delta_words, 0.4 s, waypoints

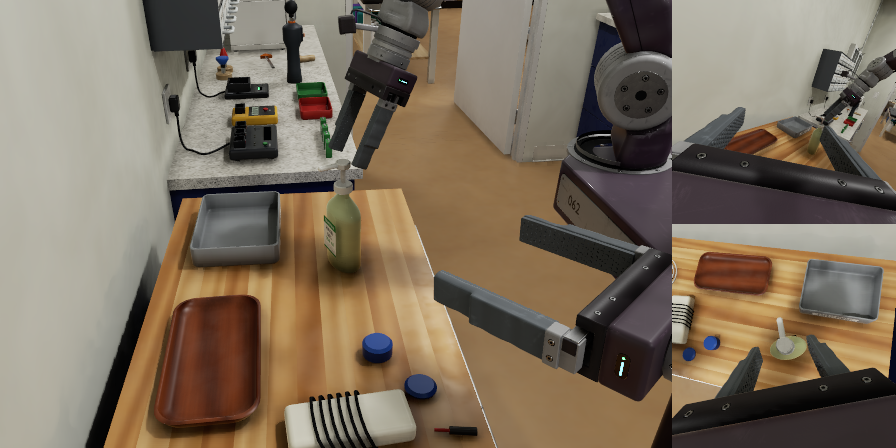R 16 373 850, -39 90 -20, -46 0 89, 66. L 127 275 404, -68 7 73, 73 -1 68, 110. Camera 1518, -1 51 86, 100 1 0

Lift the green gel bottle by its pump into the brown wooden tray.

R left 11 down 23 near 6 tipaway 0 L right 0
